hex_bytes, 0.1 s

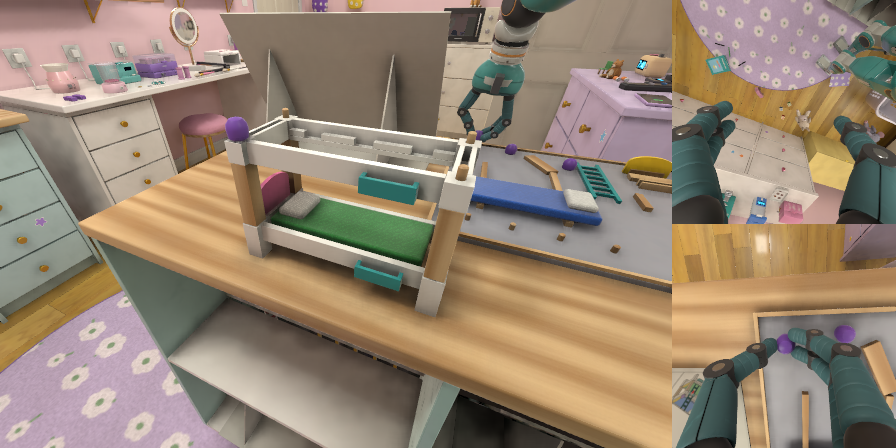R 319 208 657, 2 98 21, 91 7 -41, 12, tips 0 -15 145, 12 12 146, -12 15 146. L -409 -39 -232, 0 100 0, 100 0 -7, 112, tips 0 66 145, 12 -64 147, -12 -64 147. Base. Head -46 35. Camera 1058, 0 57 82, 100 0 0

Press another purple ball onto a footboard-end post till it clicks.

7F97F36B1800800800FFF8008008008008008008008008008008008008008008001B4800800800800800800800800800800800800800800
